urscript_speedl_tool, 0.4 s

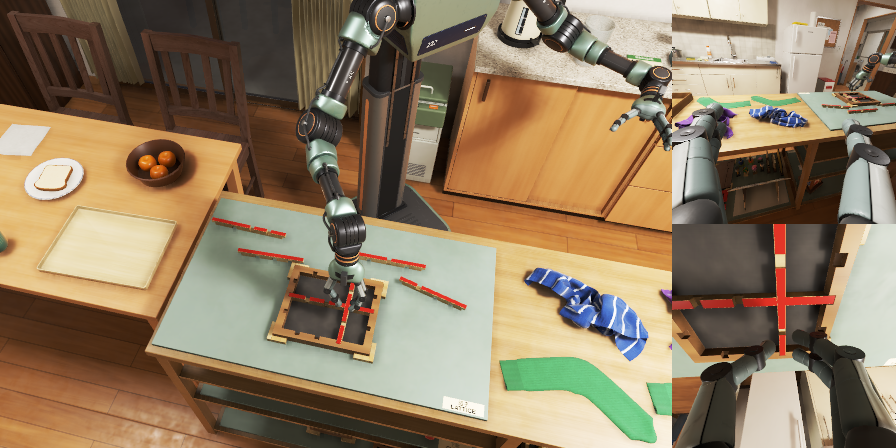R 26 1186 646, -1 96 -29, 98 -4 -18, 18, tips 0 -18 146, 12 17 147, -12 17 147. L 866 1007 1082, -45 11 -89, -89 -1 45, 126, tips 0 75 145, 12 -74 147, -12 -74 147. Base. Camera 1290, 0 80 61, 100 0 0

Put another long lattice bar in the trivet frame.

speedl(in_tool([0.001, 0.002, -0.002, 0.00, 0.00, 0.00]), a=5) # right
rq_move(218) # right
set_thumb([0.000, 0.000, 0.000]) # right
set_index([0.000, 0.000, 0.000]) # right
set_middle([0.000, 0.000, 0.000]) # right
speedl(in_tool([-0.001, -0.001, -0.002, 0.00, 0.00, 0.00]), a=5) # left
rq_move(0) # left
set_thumb([0.000, 0.000, 0.000]) # left
set_index([0.000, 0.000, 0.000]) # left
set_middle([0.000, 0.000, 0.000]) # left
set_base([0.003, -0.006, -0.047])
